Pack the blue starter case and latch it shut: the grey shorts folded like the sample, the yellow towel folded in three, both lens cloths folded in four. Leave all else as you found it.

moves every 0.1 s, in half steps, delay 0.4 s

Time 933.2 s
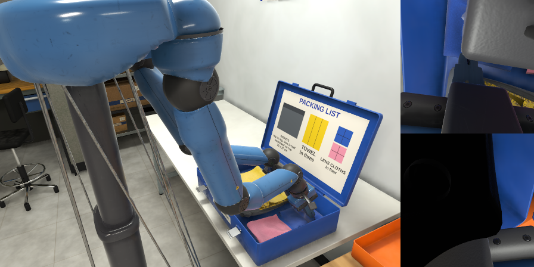C525 R594694463541591507584459535002e512619408 L585693486545589494416541465002e482617488

R494512499 L495514498
R496506498 L498508499
R496504498 L498502499
hold
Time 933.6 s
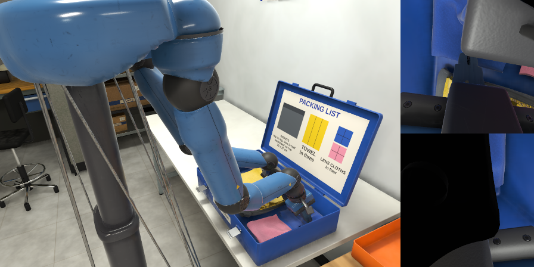C525 R592699462539592506586462535002e513619408 L582698485543590493415538464002e482617488

hold
hold
R500502500 L500502500
R500504500 L500504500
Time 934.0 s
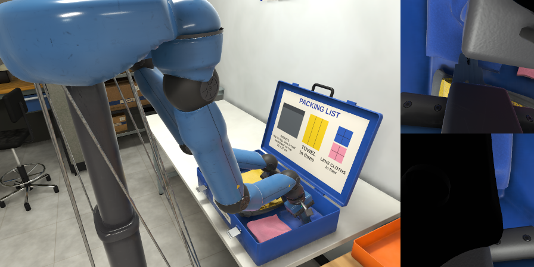C525 R592700462539592506586462535002e513619408 L582699485542590493414537464002e483616488

R498508499497500501500 L498508499498500499500
R497512497 L496510498
R495512498 L496512498
R495512498 L495512498500502500500
R493510497 L493510495
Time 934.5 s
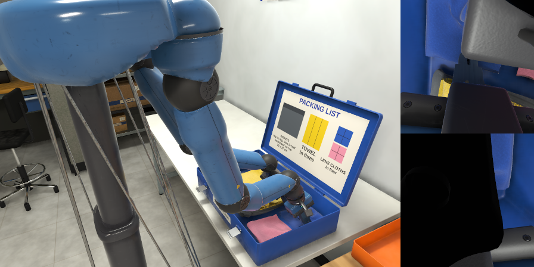C525 R591700462538592505586462535002e513619409 L582700485543590492415537464002e483616488

R492506494 L492506494
R490504493 L490504493
R489502491 L487502490
R487500490 L485502489
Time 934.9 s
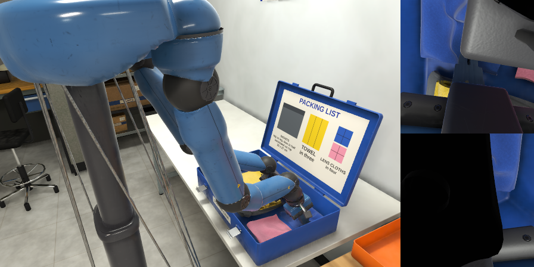C525 R591703462538592505586463535002e513619409 L581702485543590492414537464002e483616488

R487500490 L487502490
R487502490 L489502491
R489500491 L487500490
R490500489 L489500491
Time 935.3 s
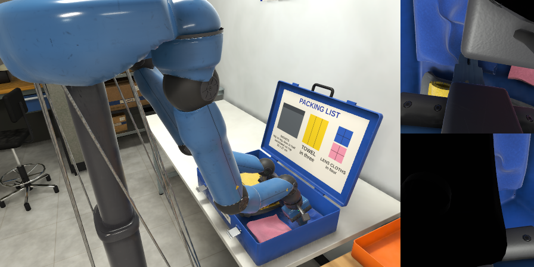C525 R588704460538592505586463535002e511620407 L579703483543590492414537464002e480617488

R491500491 L491500491
R493500495 L493500495
R497500497
L499502497
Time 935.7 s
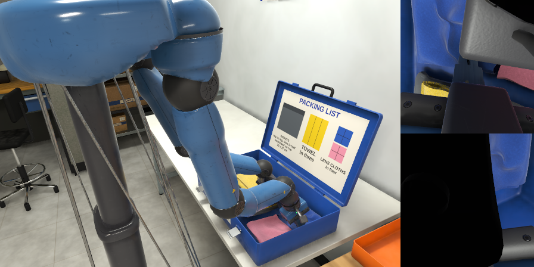C525 R585704458538592505586463535002e508621404 L576703480543590492414537464002e477619487

hold
L500500500
hold
R498498499
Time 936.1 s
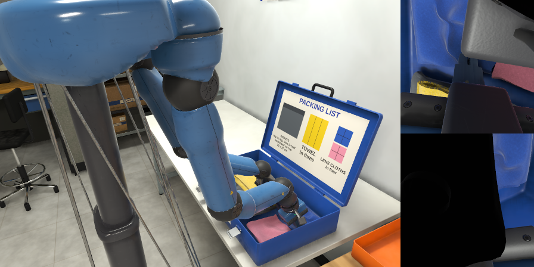C525 R584704457538592505586463535002e507621403 L575703480543590492414538464002e476619487

R498496499498498499500 L500496500
R500492500 L500492500500498500500
R502486501500498500500 L500486500
R504480500499496502500 L500478500500496500500
R506474501500496500500 L503474499500496500500
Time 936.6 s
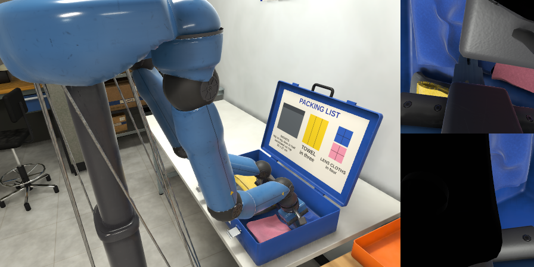C525 R584704457538592505586463536002e507621403 L575703479543590491414537464002e476619487

R507472503500496500500 L504470500500496500500
R507472503500496500500 L505470502500496500500
R511472505503496499500 L507472503503496499500
R511474505 L509474504
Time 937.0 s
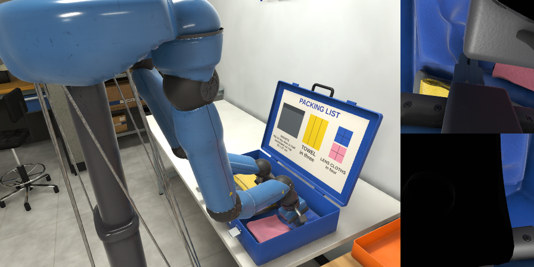C525 R585700457538592505585463538002e506622402 L575699479543590492415537462002e474619487

R514474508503498499500 L511474505503498499500
R516472509503496499500 L514472508503496499500
R516474507 L516474509503496499500
R518474508503498499500 L518474508503498499500
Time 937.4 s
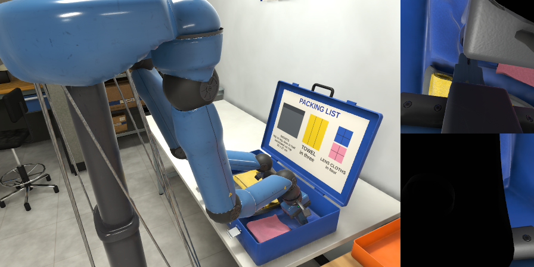C525 R587694458538592507583462540002e506622402 L576693480544590495416538460002e474620486

R517474510503498499500 L516476507503498499500
R518476508503496499500 L518476508503496499500
R518476508503496499500 L516476509503496499500
R518476508503498497500 L516476509505498498500
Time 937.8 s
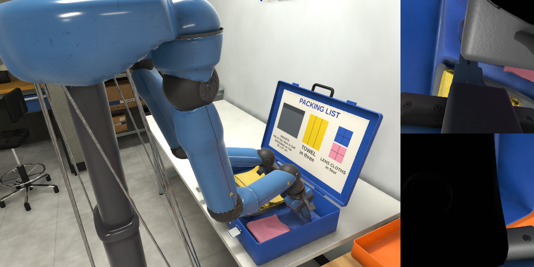C525 R590689459539592509582461541002e508621403 L580687482544590497418540459002e475619486

R520476509503498497500 L518476508505498498500
R520478509503498497500 L520478509503498497500
R520480509505498498500 L520480509503498497500
R518482508505496498500 L518482508505498498500
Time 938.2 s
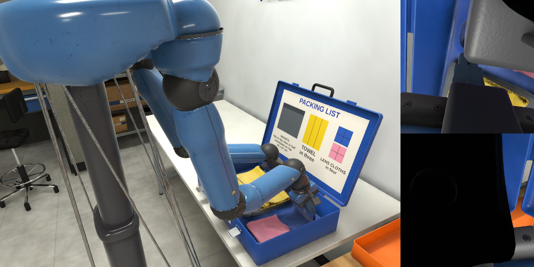C525 R594684461539591512581459542002e509621404 L583683483545589500419541458002e477619486

R516482507 L515484506
R513488506 L511488505503498499500
R507494503501500498500 L507494505
R502496501
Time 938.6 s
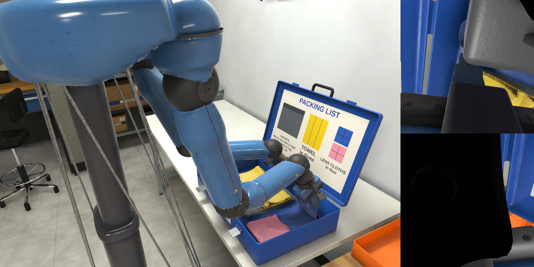C525 R599679464541590516580456542002e512620405 L588677485547588504421544458002e481617486

L500498500
hold
hold
hold
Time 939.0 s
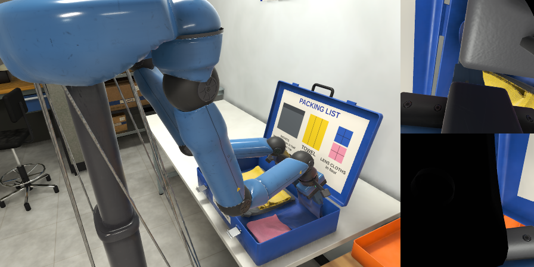C525 R601677465542589517579455542002e513620406 L590675486548588505421545458002e482617486

hold
R498500499 L498502499
R495502498 L495502498
R490506493499500502500 L489506495
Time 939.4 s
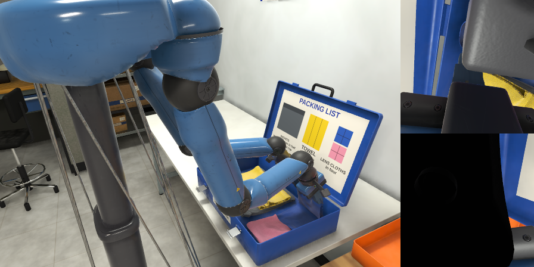C525 R601676465542589518579455542002e513620406 L590675486548588505421545458002e482617486

R486508492 L484508493497500501500
R483510490497500501500 L482512492
R481512489 L480512491497500501500
R483512490497500501500 L480514491
R483514490 L480516491497500501500
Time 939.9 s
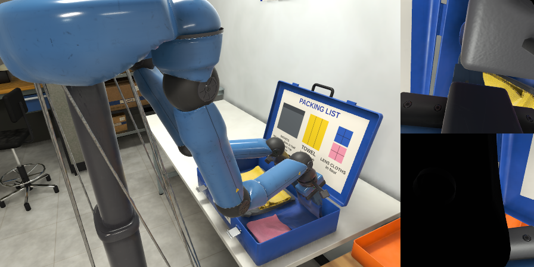C525 R600677464541589517579455542002e512620405 L588676485548588505421545458002e481617486

R483516490497500501500 L483516490
R484516491497500501500 L483516490497498501500
R484516491497498501500 L484518491497498503500
R484518491497498501500 L484518491
